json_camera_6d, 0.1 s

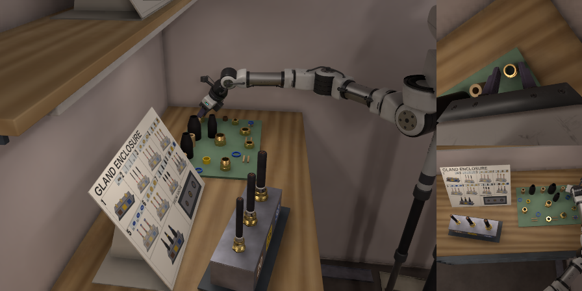R -72 -125 1587, -51 59 63, 46 -44 77, 39. Base. Camera 708, -1 -87 -49
{"arm": {"position": [-0.072, -0.125, 1.587], "rotation": [-0.729, -0.682, 0.049, 0.461, -0.438, 0.771], "gripper": 0.039}, "base": [0.000, 0.000, 0.000]}

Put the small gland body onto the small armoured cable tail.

{"arm": {"position": [-0.072, -0.125, 1.587], "rotation": [-0.729, -0.683, 0.049, 0.461, -0.437, 0.772], "gripper": 0.000}, "base": [0.000, 0.000, 0.000]}
